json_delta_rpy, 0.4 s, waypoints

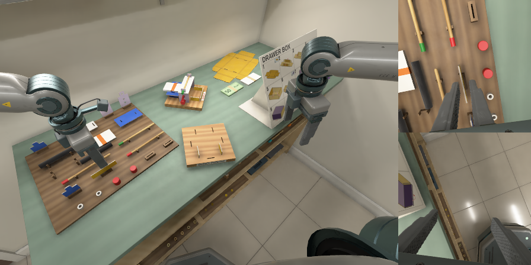R 444 -434 125, -2 -21 -98, -100 9 0, 100. L 502 211 83, 0 0 -100, -89 -45 0, 19. Base. Camera 130 -19 576, 63 -16 -76, -24 -97 0

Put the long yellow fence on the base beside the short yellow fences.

{"right": {"position": {"x": 0.1, "y": -0.2, "z": 0.0}}, "left": {"position": {"x": 0.6, "y": 9.9, "z": -43.3}, "rotation": {"roll": 0.1, "pitch": 0.0, "yaw": 3.5}}}
